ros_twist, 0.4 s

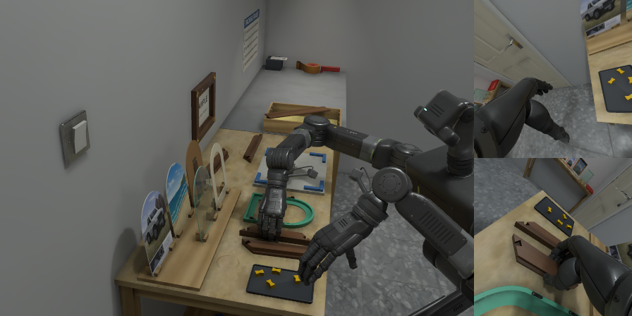R 530 -173 21, 0 0 -100, 46 89 0, 32, tips 15 21 125, 21 68 126, 4 68 126, -12 68 122, -28 69 109. L 564 201 194, 0 0 -100, -100 0 0, 96, tips 15 12 123, 21 -106 124, 4 -106 125, -13 -107 122, -28 -104 102. Base. Camera 968 862 804, -26 -86 -43, -96 27 3

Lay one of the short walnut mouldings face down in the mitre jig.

right_twist: {linear: {x: -0.001, y: -0.002, z: 0.005}, angular: {x: 0.00, y: 0.00, z: 0.00}}
right_gripper: {position: 0.014}
right_thumb: {thumb_x: 0.008, thumb_y: 0.073, thumb_z: -0.025}
right_index: {index_x: -0.002, index_y: -0.030, index_z: -0.011}
right_middle: {middle_x: 0.000, middle_y: -0.019, middle_z: -0.007}
right_ring: {ring_x: -0.001, ring_y: -0.010, ring_z: -0.004}
right_little: {little_x: 0.000, little_y: -0.004, little_z: 0.000}
left_twist: {linear: {x: 0.000, y: 0.000, z: 0.000}, angular: {x: 0.00, y: 0.00, z: 0.00}}
left_gripper: {position: 0.096}
left_thumb: {thumb_x: 0.000, thumb_y: 0.000, thumb_z: 0.000}
left_index: {index_x: 0.000, index_y: 0.000, index_z: 0.000}
left_middle: {middle_x: 0.000, middle_y: 0.000, middle_z: 0.000}
left_ring: {ring_x: 0.000, ring_y: 0.000, ring_z: 0.000}
left_little: {little_x: 0.000, little_y: 0.000, little_z: 0.000}
cmd_vel: {linear: {x: 0.000, y: 0.000}, angular: {z: 0.000}}
